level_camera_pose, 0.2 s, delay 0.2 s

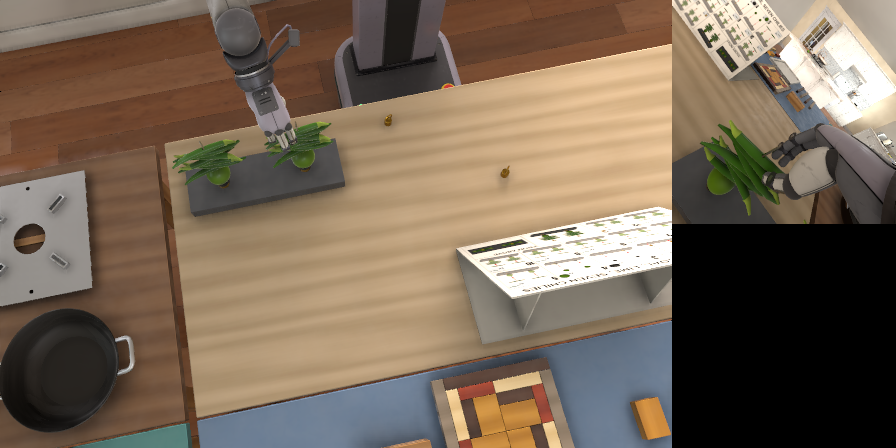R -121 913 462, 7 100 -4, 34 -6 -94, 17, tips 14 22 105, 20 52 105, 5 52 105, -9 36 48. Base. Camera 1109, -3 95 31, 100 3 0
R470728365507600496534494406017t500500500i500500500m500500500r500500500 B500500500

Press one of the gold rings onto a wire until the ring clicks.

R470728366507600496534494406025t499497500i500507500m500506500r500498507
